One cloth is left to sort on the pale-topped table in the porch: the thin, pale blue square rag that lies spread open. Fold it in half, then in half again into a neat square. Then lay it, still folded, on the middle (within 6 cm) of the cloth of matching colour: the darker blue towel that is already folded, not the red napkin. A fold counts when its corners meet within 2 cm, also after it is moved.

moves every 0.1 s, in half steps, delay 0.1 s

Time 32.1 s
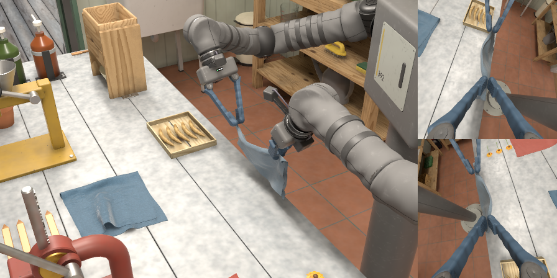C533 R516672527535581453411514457001e540653619 L537672493482581556587486548001e588626383

hold
hold
hold
hold
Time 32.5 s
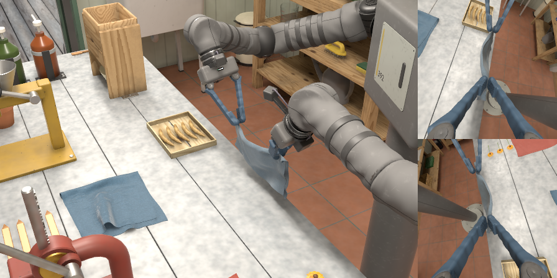C533 R516672527535581453411514457001e540653619 L537672493482581556587486548001e588626383

hold
hold
hold
hold
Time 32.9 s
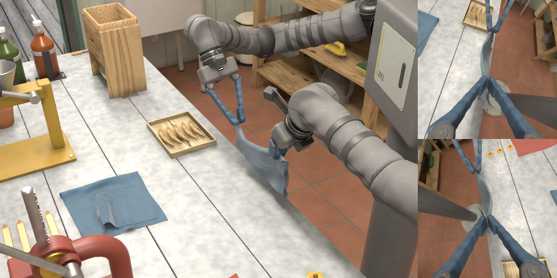C533 R516672527535581453411514457001e540653619 L537672493482581556587486548001e588626383

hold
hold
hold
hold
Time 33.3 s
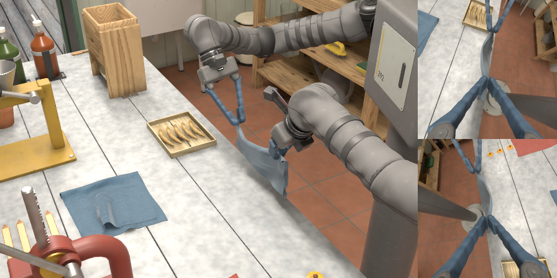C533 R516672527535581453411514457001e540653619 L537672493482581556587486548001e588626383

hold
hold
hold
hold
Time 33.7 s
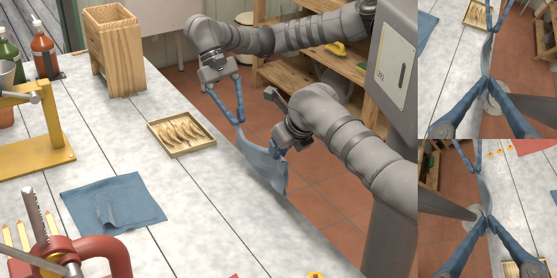C533 R516672527535581453411514457001e540653619 L537672493482581556587486548001e588626383

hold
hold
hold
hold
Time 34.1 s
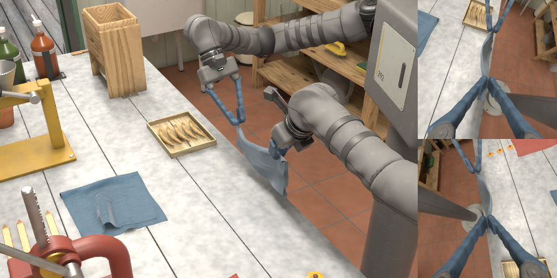C533 R516672527535581453411514457001e540653619 L537672493482581556587486548001e588626383

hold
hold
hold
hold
